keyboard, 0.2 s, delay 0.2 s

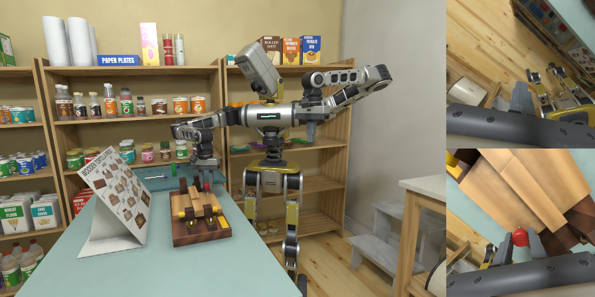R -83 343 918, 0 100 -1, -96 0 27, 28. L 319 151 847, 0 100 0, -66 0 75, 0. Base. Camera 439, -1 20 98, 100 4 0

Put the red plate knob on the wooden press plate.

R> d1 f3 x28
